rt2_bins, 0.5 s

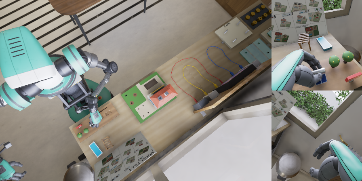R 436 -401 273, 19 -1 -98, 98 0 19, 32, tips 15 23 124, 23 70 125, 7 71 125, -10 40 66, -22 39 59. L 406 23 54, 1 -50 -87, -100 -3 0, 10, tips 15 -35 124, 24 -60 125, 6 -61 125, -10 -41 59, -22 -41 53. Base. Camera 639 253 1261, -21 15 -97, 58 82 1

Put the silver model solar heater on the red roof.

0 128 128 128 128 128 128 170 128 128 128 128 128 128 128 128 128 128 128 128 128 128 128 175 170 158 128 128 128 255 128 128 128 128 128 128 128 128 128 128 127 127 128 127 127 128 128 128
